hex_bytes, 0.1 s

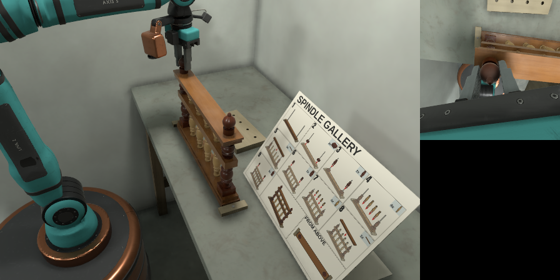R -84 458 980, 0 100 0, 67 0 -74, 31. Camera 718, 0 61 79, 100 0 0

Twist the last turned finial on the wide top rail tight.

800800800800800800FFF
